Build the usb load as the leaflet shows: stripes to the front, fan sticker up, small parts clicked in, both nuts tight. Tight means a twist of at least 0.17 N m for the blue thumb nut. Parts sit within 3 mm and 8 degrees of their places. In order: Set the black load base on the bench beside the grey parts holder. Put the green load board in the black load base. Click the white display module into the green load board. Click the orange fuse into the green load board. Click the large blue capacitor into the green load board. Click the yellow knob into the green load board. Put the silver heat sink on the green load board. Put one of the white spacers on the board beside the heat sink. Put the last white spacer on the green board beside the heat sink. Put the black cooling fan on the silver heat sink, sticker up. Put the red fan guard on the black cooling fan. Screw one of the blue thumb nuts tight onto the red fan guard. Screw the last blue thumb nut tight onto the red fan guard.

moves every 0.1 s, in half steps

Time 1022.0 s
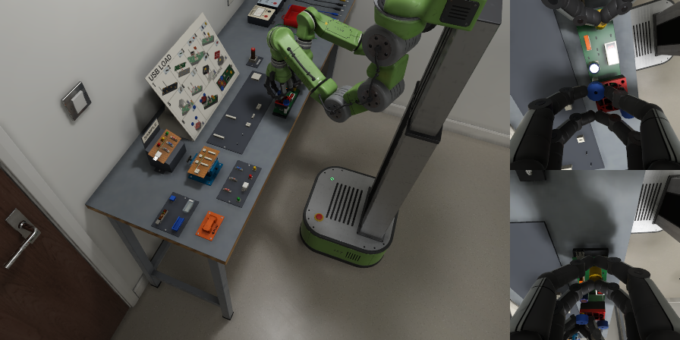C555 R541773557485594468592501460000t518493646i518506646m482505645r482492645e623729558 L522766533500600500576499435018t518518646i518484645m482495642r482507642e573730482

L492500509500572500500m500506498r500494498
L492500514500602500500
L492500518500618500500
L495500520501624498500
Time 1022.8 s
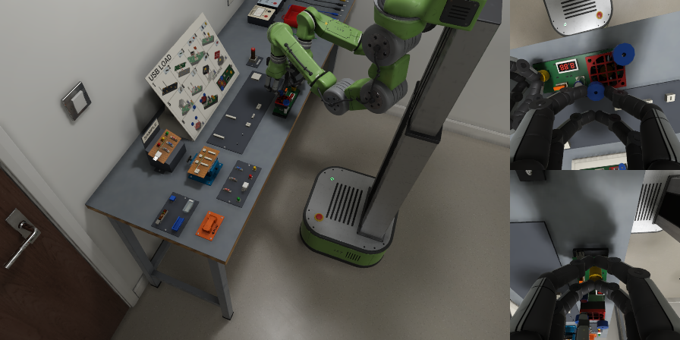C555 R541773557485594468592501460000t518493646i518506646m482505645r482492645e623729558 L522766539500600500433500426018t518518646i518484646m482495643r482507643e571724484

L514500513500626500500
L516500509501626498500
L517500503501626498500
L518500501500624500500
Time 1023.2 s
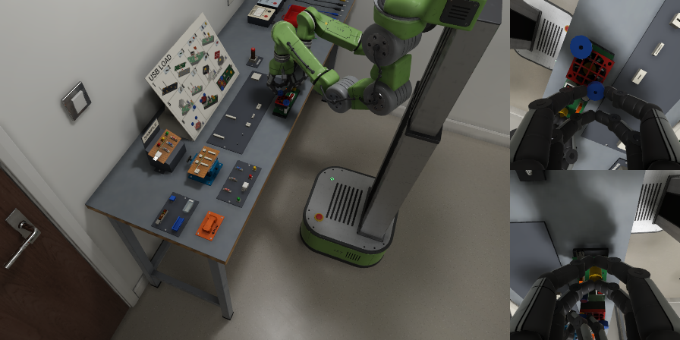C555 R541773557485594468592501460000t518493646i518506646m482505645r482492645e623729558 L525766540500600500400500505018t518517646i518483646m482495643r482507643e573721484

L516500496500624500500
L517500491501626498500
L514500488501626498500
L511500485500626500500
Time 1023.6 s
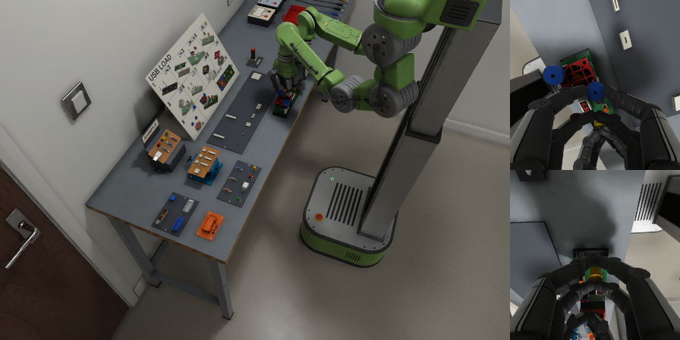C555 R541773557485594468592501460000t518493646i518506646m482505645r482492645e623729558 L528766538500600500441500580018t518517646i518483646m482495643r482507643e576718481

L508500486500612500500
L504500489500586500500
L501500491500556500500t500494498i500508497m500503499r500497499
Re503504499 L500500496500532500500t500501500i500501500m500501500r500499500e504474493
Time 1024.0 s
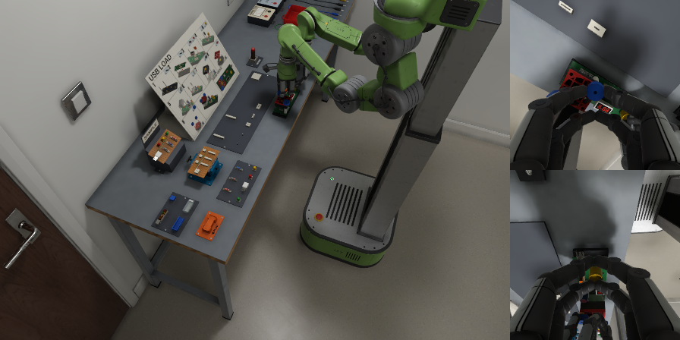C555 R541773557485594468592501460000t518493646i518506646m482505645r482492645e623729558 L529766536500600500491500600019t518517647i518483646m482494643r482507643e578716479

L499500502500500500500i500499500m500499500r500501500
L499500506500464500500t500502500i500499500m500498500r500502500
L496500511500428500500t500502500i500498500m500498500r500502500
L492500514500398500500t500503500i500498500m500497500r500503500
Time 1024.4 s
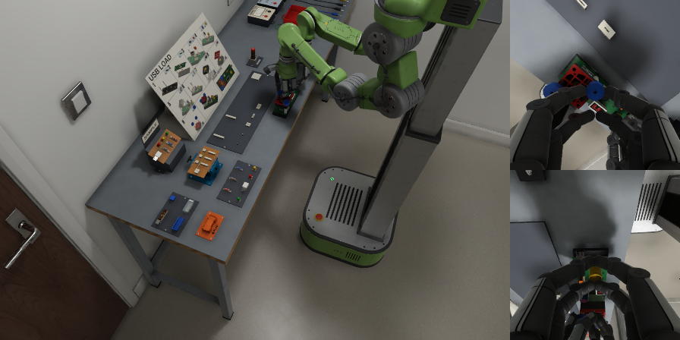C555 R541773557485594468592501460000t518493646i518506646m482505645r482492645e623729558 L529766538500600500461500592024t518520647i518480647m482492643r482509643e577714479

L489502515500382500500t500504500i500495500m500489502r500509502
L487502514500376500500t500502500i500495500m500488502r500511502
L484500511500374500500t500501500i500498500m500489502r500510502
L480500507500374500500m500493502r500507502
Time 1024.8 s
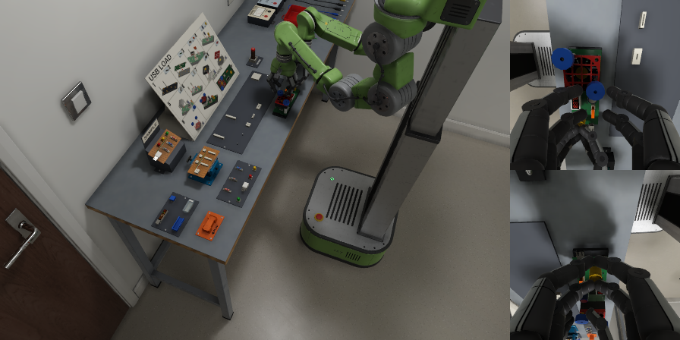C555 R541773557485594468592501460000t518493646i518506646m482505645r482492645e623729558 L527766540500600500408500539031t518523647i518476647m482482645r482519645e575718482

L480500502500374500500
L480500498500374500500i500501500
L481500493500374500500m500499500
L483500490500374500500m500499500
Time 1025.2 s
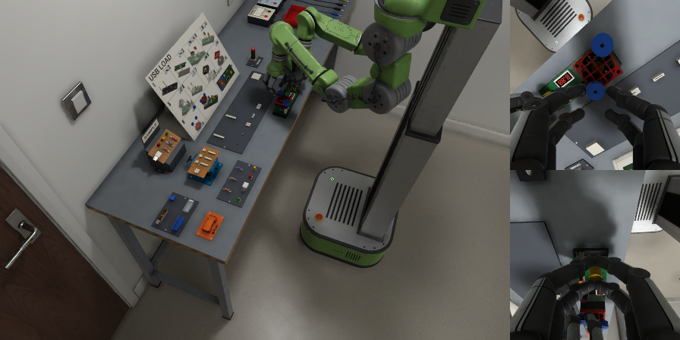C555 R541773557485594468592501460000t518493646i518506646m482505645r482492645e623729558 L522766540500600500417500444030t518523647i518477647m482478647r482522647e572721484

L486502487498374499500
L489502484498374499500
L491500483500374500500
L497500482499376502500
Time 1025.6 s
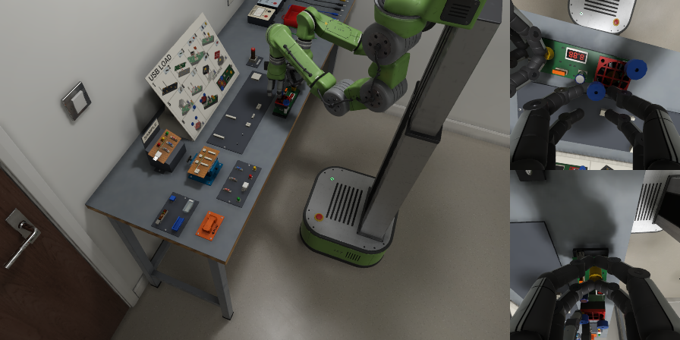C555 R541773557485594468592501460000t518493646i518506646m482505645r482492645e623729558 L520766537500600500492500400030t518523647i518477647m482477647r482522647e571725484

L501500482499376502500
L505502480500374500500
L507500483500388500500
L506500490500414500500
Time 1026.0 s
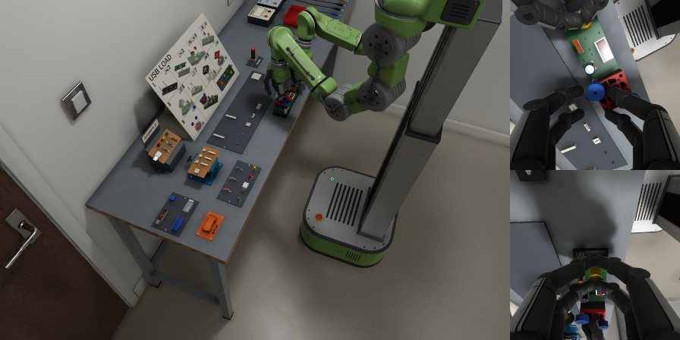C555 R541773557485594468592501460000t518493646i518506646m482505645r482492645e623729558 L521766533500600500567500426030t518523647i518477647m482477647r482522647e573728482

L505500496500444500500t500495500i500505500m500505500r500495500
L502500497499470497500
L501502498499486497500t500495500i500505500m500505500r500495500
Lt500499500i500505500m500505500r500496500
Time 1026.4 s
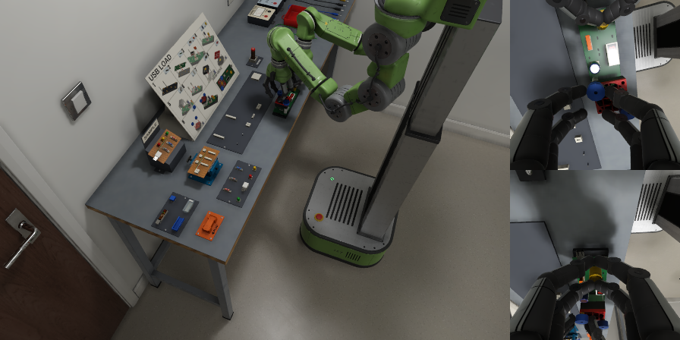C555 R541773557485594468592501460000t518493646i518506646m482505645r482492645e623729558 L522766532501600500581499441021t518519647i518482647m482482647r482518647e573729481

L500500500t500496499i500504499m500504499r500496499
Lt500492497i500509496m500509496r500491496
Lt500488495i500515494m500513494r500486494
L497500501500514500500t500481491i500525487m500522489r500478489
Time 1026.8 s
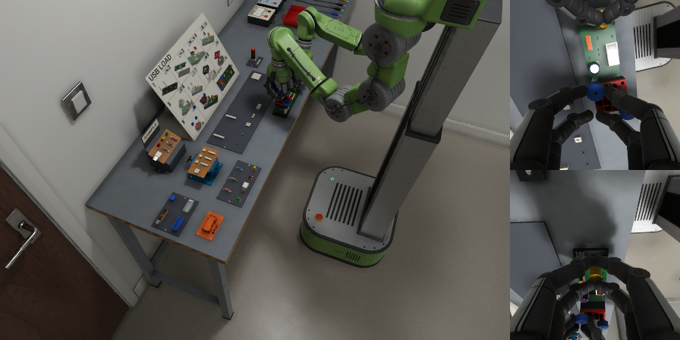C555 R541773557485594468592501460000t518493646i518506646m482505645r482492645e623729558 L522766532501600500580499441018t518517646i518483646m482493642r482507642e573729481

Rr500502500 L495500504500540500500t500472485i500537478m500529482r500471482
Re503504499 L492500509500572500500t500472485i500538477m500526483r500474483e498484503
L489498515502602501500t500471484i500540476m500527482r500473482
L492498518502618501500t500471485
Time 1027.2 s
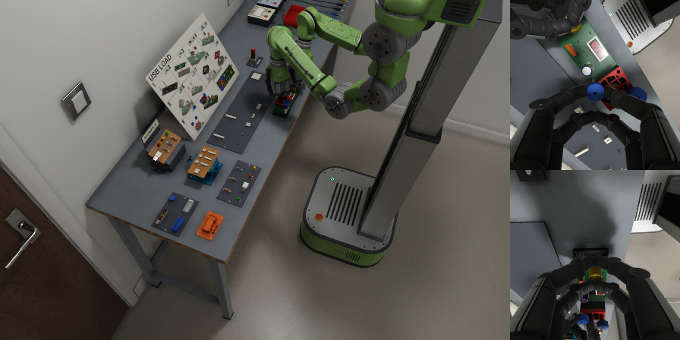C555 R541773557485594468592501460000t518493646i518506646m482505645r482492645e623730558 L521766534500600500536500407016t518516646i518484645m482495641r482505641e572726482

L495498520500624500500m500527483
L498498520500624500500
L502500520501626498500i500538477m500526483r500474483
L508498518501626498500
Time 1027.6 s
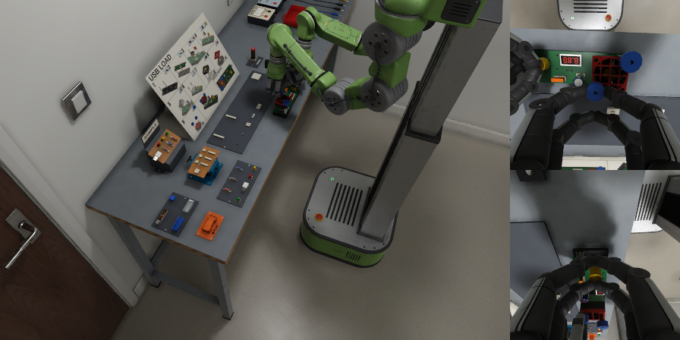C555 R541773557485594468592501460000t518493646i518506646m482505645r482492645e623730558 L521767538500600499451500413016t519516646i518484645m482495642r482505641e571723484

L511498516500626500500t500472486i500537478m500525484r500475484
L514498513502624501500
L516498509501624498500t500473486i500536479m500524485r500476485
L518498506501624498500
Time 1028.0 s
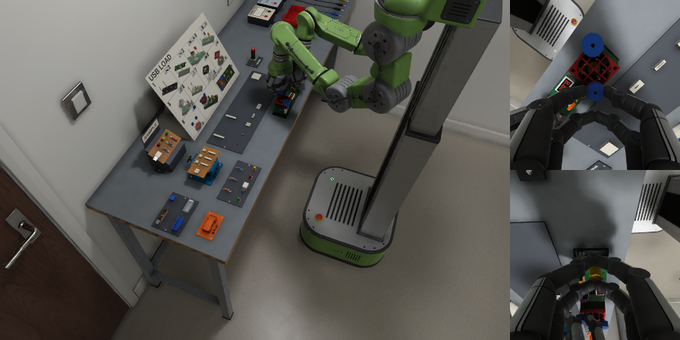C555 R541773557485594468592501460000t518493646i518506646m482505644r482493644e623730558 L524766540500600500402500482016t519516646i518484646m482495642r482505642e573721484

Rm500498500 L518498501500624500500t499474487i500535480m500523486r500477486
L518498497500626500500t499475488i500535481m500522487r500478487
L518498492500626500500
Rm500499500r500501500 L516500489500626500500t500476488i500534481m500521487
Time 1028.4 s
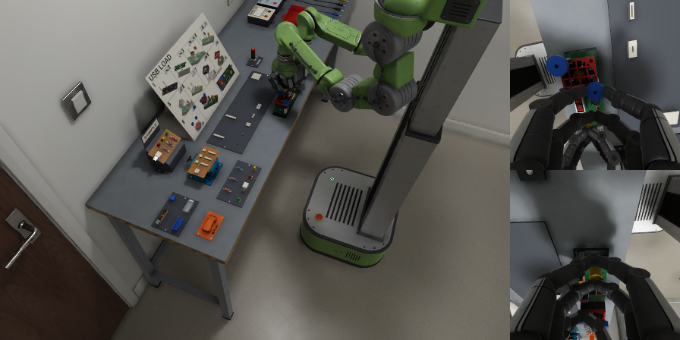C555 R541773557485594468592501460000t518493646i518506646m482505644r482493644e623730558 L527766539500600500423500564016t518516646i518484646m482495642r482505642e575718482

L513500486500626500500t500476489i500534482m500521488r500479488
L508498486500610500500t500477490i500533483m500520489r500480489
L504498489500584500500i500532483m500519489
L502500492500556500500t500488495i500518493m500510495r500490495
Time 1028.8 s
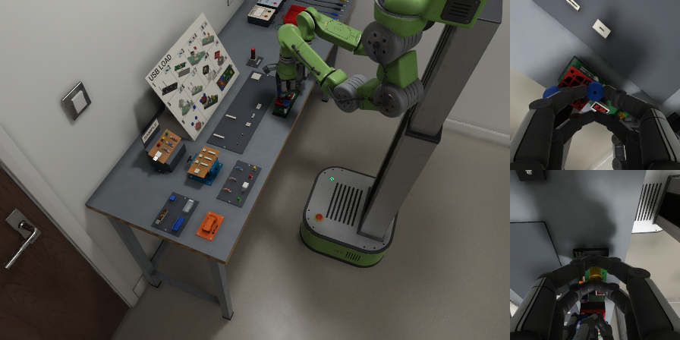C555 R541774557485594468592501460000t518493646i518506646m482505644r482493644e623730558 L529766537500600500477500597017t519516646i518483646m482495642r482505642e578715479

L500500496500532500500t500500499i500501500m500501500r500499500
Rm500500501r500500501 L500500500498502499500t500501500i500499500m500499500r500501500
L499500506498466499500t500501500i500499500m500499500r500501500
L496500511500430500500t500501499i500499499m500499499r500501499
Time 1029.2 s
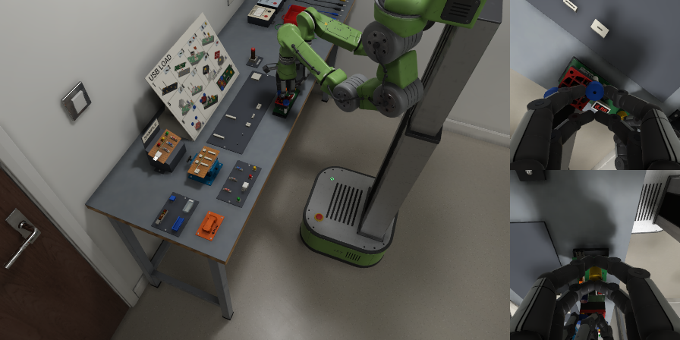C555 R541774557485594468592501460000t518493646i518506646m482505644r482493644e623730558 L529766537500600500475500597022t519518647i518481647m482493643r482507643e578715479

L492500514500398500500t500502499i500498499m500498499r500502499
L489500515500382500500t499505500i500496500m500490502r500510502
L487500514500376500500t499505500i500495500m500488503r500512503
L485500510500374500500t500503500i500497500m500489503r500511503
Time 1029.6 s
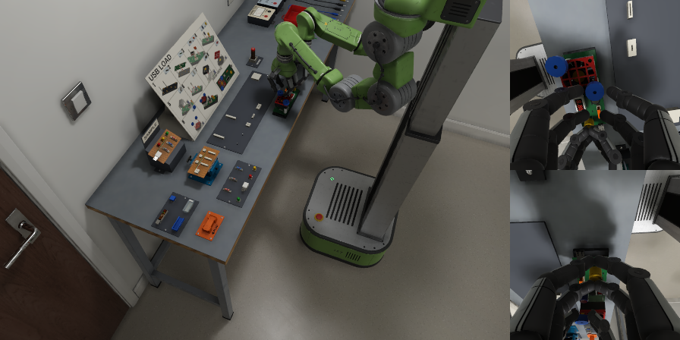C555 R541773557485594468592501460000t518493646i518506646m482505644r482493644e623730558 L527766540500600500412500548031t518523646i518476646m482483644r482517644e575718482

Rr500499501 L483500506500374500500i500499500m500493502r500507502
Rm500501501 L481500501500376500500t500499501i500501501m500496502r500505502
L480500498500376500500i500501500m500497501
L481500493500376500500i500501500
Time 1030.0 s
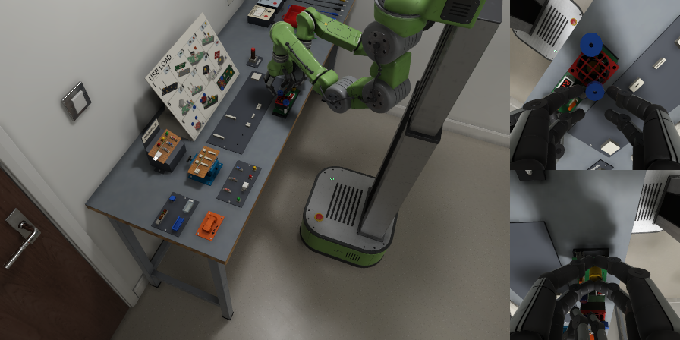C555 R541774557485594468592501460000t518493646i518506646m482505643r482492643e623730558 L523766540500600500407500463030t518523647i518476647m482478646r482522647e573721484

L484500491500374500500
L488500486498374499500
L491500483498374499500
Rm500501501 L494500483500376500500
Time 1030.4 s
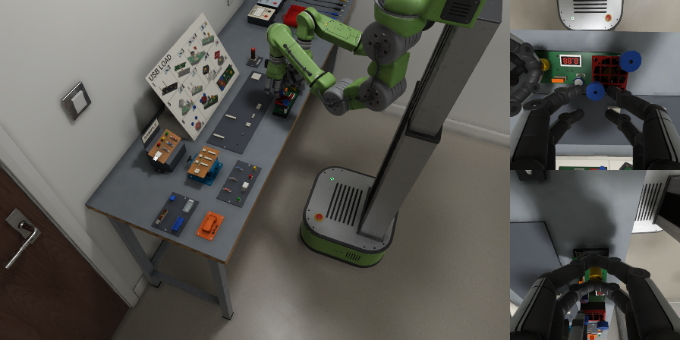C555 R541774557485594468592501460000t518493646i518506646m482505643r482493643e623730558 L520766537501600500471500404030t518523647i518477647m482477646r482523647e571724484

L497500482499376502500
Rr500498501 L501500482500376500500
Rm500501501 L507500481500376500500
L509500484500390500500
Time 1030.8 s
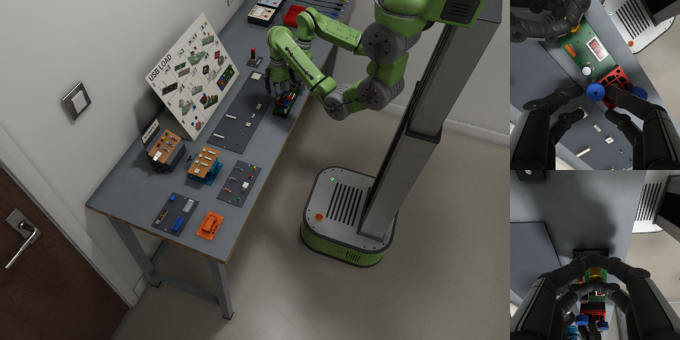C555 R541774557486594468592501460000t518493646i518506646m482505643r482492643e623730558 L521766533500600500554500416030t518523647i518477647m482477646r482523647e572728482

L508500491498416499500
L506500494498444499500t500494500i500505500m500504500r500495500
Rm500502502 L504500498500468500500
L503500499500486500500t500494500i500505500m500504500r500495500
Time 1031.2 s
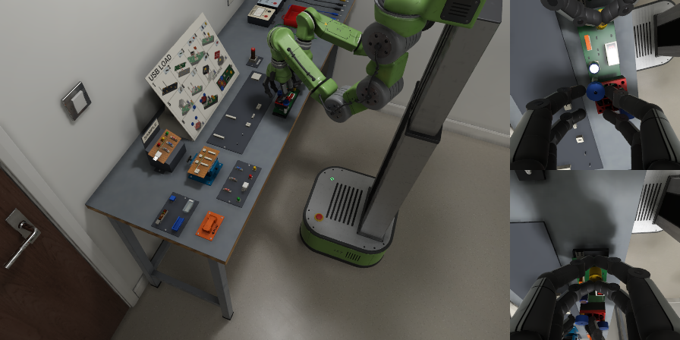C555 R541774557486594468592501460000t518493646i518506646m482505643r482492643e623730558 L522766532500600500580500440022t518519647i518481647m482480646r482519647e573730481

L500500500500496500500t500500499i500505500m500504500r500495500
Lt500500499i500505500m500504500r500495500
Li500501500m500504500r500495500
Lm500504501r500494500
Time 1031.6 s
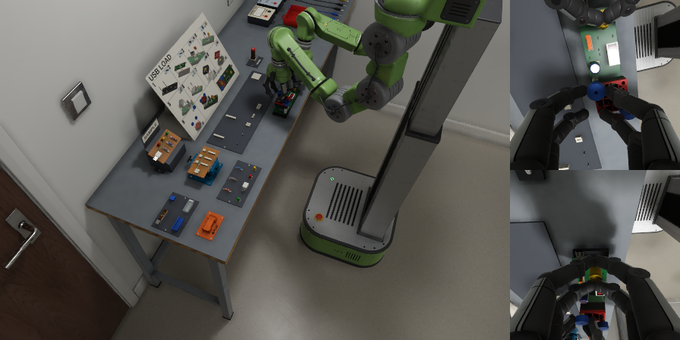C555 R541774557486594468592501460000t518493646i518506646m482505643r482492643e623730558 L522766532500600500581500441021t518520647i518483647m482484646r482514647e573730481

L500500500500510500500m500504501r500494500
L496500502500526500500m500505500r500494500
L494500506500548500500m500506500r500494500
L493500508500568500500m500506500r500495500
